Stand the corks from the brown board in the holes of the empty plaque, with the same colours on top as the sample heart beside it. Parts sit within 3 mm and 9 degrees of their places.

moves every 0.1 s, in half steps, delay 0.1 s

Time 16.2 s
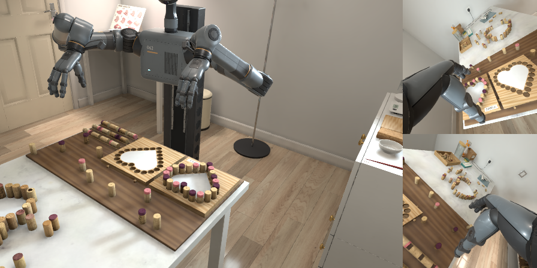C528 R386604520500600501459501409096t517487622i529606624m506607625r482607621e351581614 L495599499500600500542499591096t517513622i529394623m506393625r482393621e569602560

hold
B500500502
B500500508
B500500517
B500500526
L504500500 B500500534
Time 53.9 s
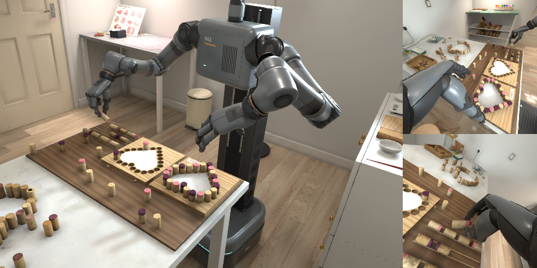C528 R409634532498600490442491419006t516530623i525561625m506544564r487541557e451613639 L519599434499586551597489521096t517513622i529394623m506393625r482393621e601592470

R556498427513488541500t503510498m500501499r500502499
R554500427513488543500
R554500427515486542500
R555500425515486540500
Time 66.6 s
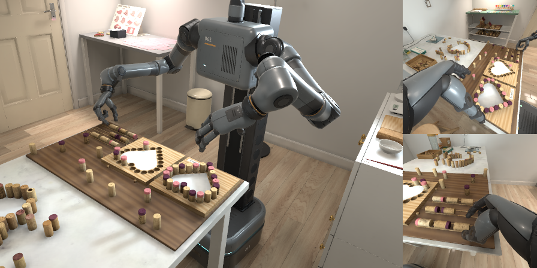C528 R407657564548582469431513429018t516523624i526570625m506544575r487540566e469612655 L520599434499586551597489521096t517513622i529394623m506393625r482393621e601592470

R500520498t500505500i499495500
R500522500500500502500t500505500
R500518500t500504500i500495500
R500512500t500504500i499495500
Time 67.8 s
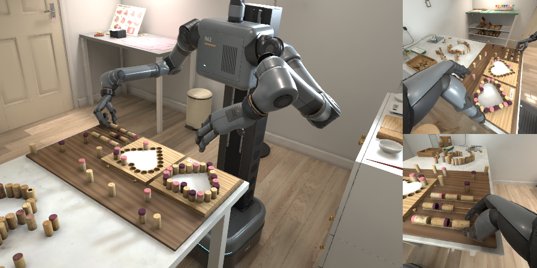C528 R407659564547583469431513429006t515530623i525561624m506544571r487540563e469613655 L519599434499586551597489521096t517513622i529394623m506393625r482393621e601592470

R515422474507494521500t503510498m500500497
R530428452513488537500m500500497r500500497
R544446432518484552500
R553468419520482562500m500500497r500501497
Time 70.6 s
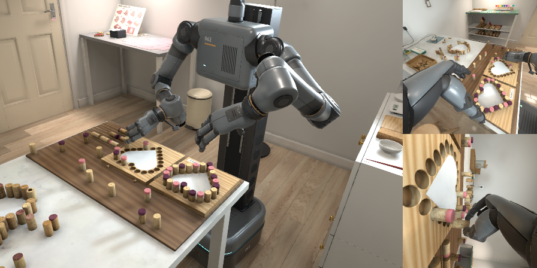C528 R439648511418557504484484403007t516530623i525561624m506545563r486543556e459626618 L519599434499586551597489521096t517513622i529394623m506393625r482393621e601592470

R498506500494502501500t504510497
R498512500490500501500
R498514502
R500514502498500500500
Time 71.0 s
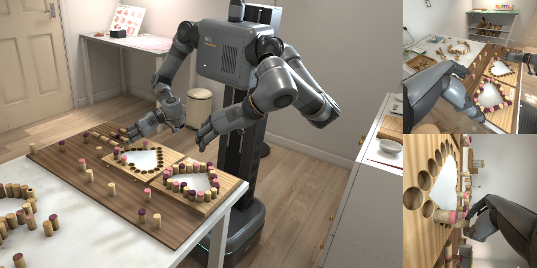C528 R438650511418557502484480403007t517530623i525561624m506545563r486543556e459626619 L520599434499586551597489521096t517513622i529394623m506393625r482393621e601592470

R500514500
R500514500
hold
R500508500
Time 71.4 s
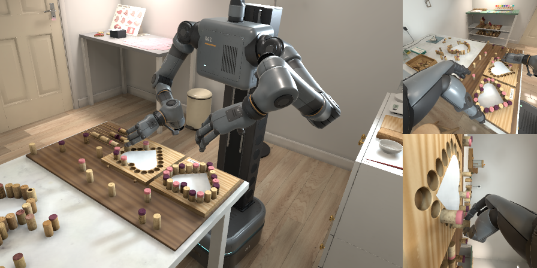C528 R438652511417556502484479404007t516530623i525561624m506545563r486543556e459626619 L520599434499586550597489521096t517513622i529394623m506393625r482393621e601592470

hold
hold
R500502500t503508498i499493498
R500500500t501503500i500498500
R500500500t500499500i500501500
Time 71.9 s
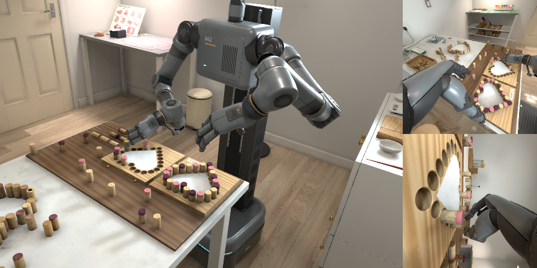C528 R438652511417556502484479404007t516530623i525562625m506545563r486543556e459626619 L520599434499586551597489521096t517513622i529394623m506393625r482393621e601592470

R500500500500500498500t500499500i500501500
R496498500500500484500t500498500i500502500
R492494501502500468500t500498500i500502500
R488492501502500451500t500494500i500506500m500500502r500499502
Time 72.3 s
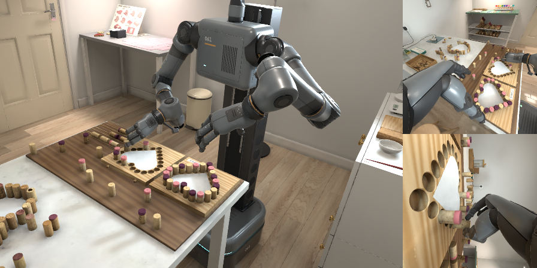C528 R438652511425566502481482403011t516527623i525564625m506545563r486543556e459626620 L520599434499586551597489521096t517513622i529394623m506393625r482393621e601592470

R486492500501500441500t501493500i501508500m500499505r500499505e487492506
R488492499501500439500t501494500i501507500m500498507r500497506e482488502
R488494501499500444500m500499508r500498506 L498500500
R490496501501500456500t500498500i500502500m500500506r500499505
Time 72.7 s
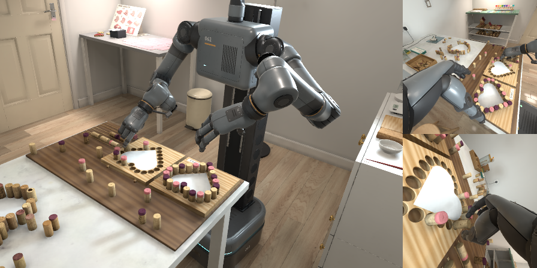C528 R436651511460592502475492403020t517521623i526572625m506543570r487540562e457624621 L519599434499586551597489521096t517513622i529394623m506393625r482393621e601591470

R494498501500500468500m500501504r500500504
R498498498500498482500 L502500500
Rm500500501
hold
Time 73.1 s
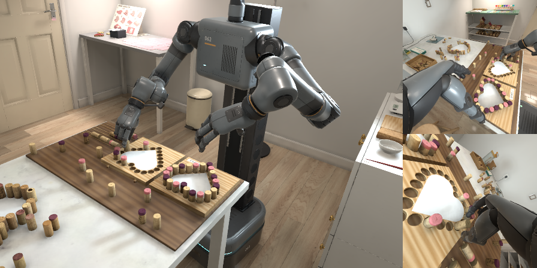C528 R436651511474597502475496403022t516520623i526573625m506544574r487540566e455623620 L520599434499586551597489521096t517513622i529394623m506393625r482393621e601592470

hold
Rt500504500i499496500
R502502502
Rt500504500
Rt500503500i499496500
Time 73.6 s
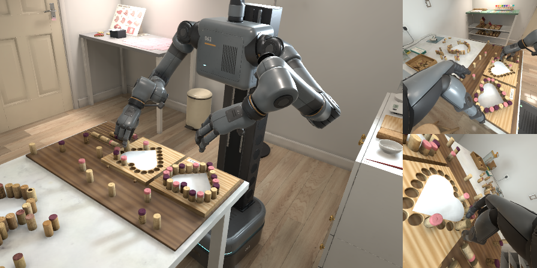C528 R436651511474597503475496403017t517523623i526569625m506544575r487540566e455623621 L520599434499586551597489521096t517513622i529394623m506393625r482393621e601592470

Rt500503500i499496500
Rt500503500i499496500
Rt500503500i499496500
Rt500503500i499496500
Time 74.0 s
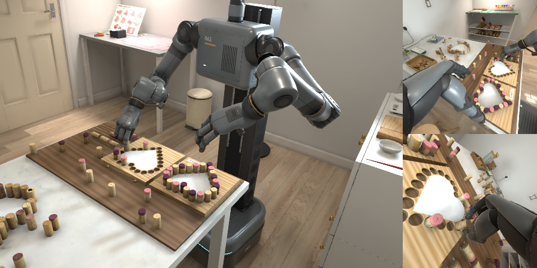C528 R436651511474597502475496403011t517526623i525564625m506544575r487540566e455623621 L520599434499586551597489521096t517513622i529394623m506393625r482393621e601592470

Rt500503500i499495500
Rt500503500i500501500
R498502502t500499500i500499499
R498510504t501508498i499490497m500500499
R498520504t502518494i498479492m500500497r500500498
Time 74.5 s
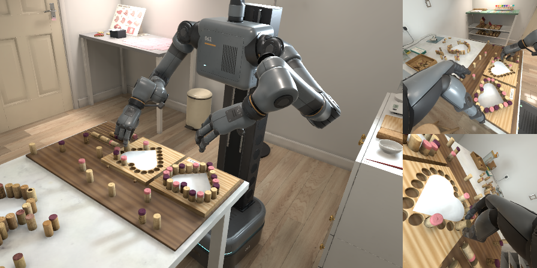C528 R436652511474597502475496403008t517528623i525563625m506544574r487540566e455623621 L520599434499586551597489521096t517513622i529394623m506393625r482393621e601592470

R499528506t504529489i498471486r500500497
R499528506t505530488i498471486m500500497
R499526506m500500497r500500497
Rm500500497r500500497 L496500500
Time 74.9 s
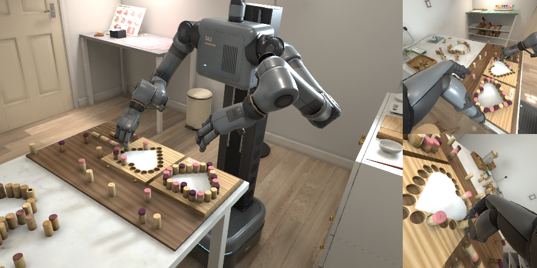C528 R436655511474596501475494403004t513531622i525561624m506544571r487540563e456623622 L520599434498586551597489521096t517513622i529394623m506393625r482393621e601591470

R497518508m500500497
Ri498471485m500500497r500500497
hold
R499518508t509526490m500500497r500501497
R501518508
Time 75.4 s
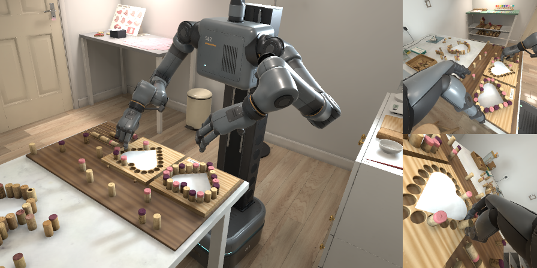C528 R436655511474597501475494403004t513532622i525561624m506544567r487540559e457623622 L520599434499586551597489521096t517513622i529394623m506393625r482393621e601592470

R503520508
R503520508m500501498r500501499
hold
hold
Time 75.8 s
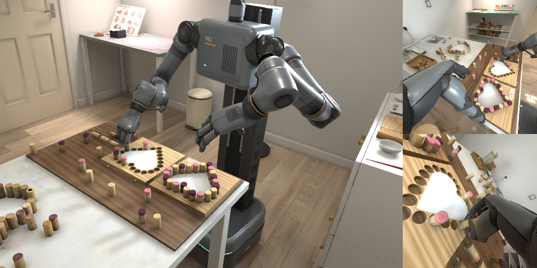C528 R437655511474596501475494403004t513532622i525561624m506544564r487541557e457624622 L520599434499586551597489521096t517513622i529394623m506393625r482393621e601592470

R500512504t505514496i498484494
R500506500t500501500i500499500m500499501
R500502498t500499500i500501500r500499500 L500500500
R500500500t500499500i500502500
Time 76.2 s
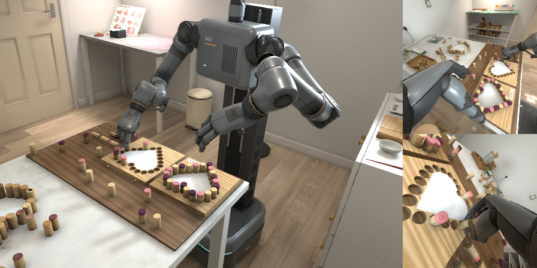C528 R437655511474597502475495403006t512530622i525562625m506544564r487542557e457624622 L519599434499586551597489521096t517513622i529394623m506393625r482393621e601592470

R500498500t500499500i500502500
R500494500t500498500i500502500
R500480500t502494500i500506500m500500504r500500504
R500466500500500502500t503496501i500503500m500500506r500499505
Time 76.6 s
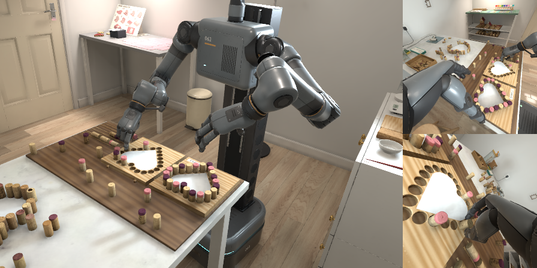C528 R437654511474597503475496403009t512528622i525565625m506544565r487541557e456623621 L519599434499586551597489521096t517513622i529394623m506393625r482393621e601592470

R498450502500502502500t503495501i500505500m500500506r500499506
R495440509500506504500t502497501m500500506r500500505
R487454526506514515500t502498500r500500504
R479480543509524525500m500500503
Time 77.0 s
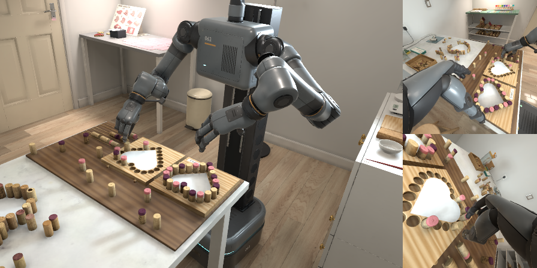C528 R436643513471596504472495404017t515523623i526570625m506544572r487540564e454622620 L520599434499586551597489521096t517513622i529394623m506393625r482393621e601592470

R471496558512534535500t501499500m500500502r500500502
R464504569515540540500
R460514571517542544500e499498512
R460528569517542544500
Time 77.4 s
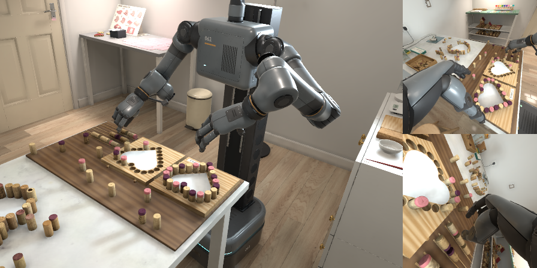C528 R428642527450584523450494414018t517522623i526571625m506544575r487540566e455622623 L520599434499586551597489521096t517513622i529394623m506393625r482393621e601592470

R463550561515536539500
R472566550512530531500
R482556530508518519500 L498500500
R492538513503508510500 L500500500
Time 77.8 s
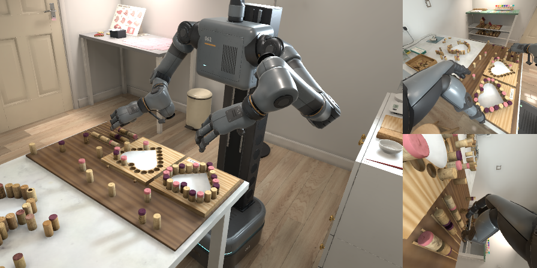C528 R421652540439565545432486428019t517522623i526571625m506544575r487540567e458624624 L520599434499586551597489521096t517513622i529394623m506393625r482393621e601592470

R498520504
hold
R500500500
hold
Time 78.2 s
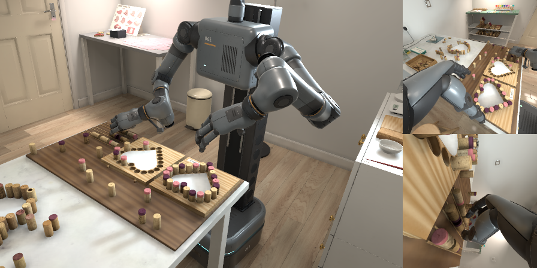C528 R420656541438564546431485429019t517522623i526571625m506544575r487540567e458624624 L520599434499586551597489521096t517513622i529394623m506393625r482393621e601592470

hold
R500506498
R500514498502498498500t500502500i500498500
R500518500t500505500i500496500
R500520500
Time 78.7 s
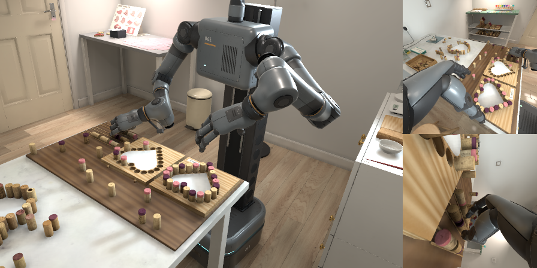C528 R420658540438564546432486428016t517524623i526569625m506544575r487540567e458624624 L520599434499586551597489521096t517513622i529394623m506393625r482393621e601592470

R500518500t500504500i500496500
R500514500t500503500i500496500
Rt500503500i500496500
Rt500503500i500496500
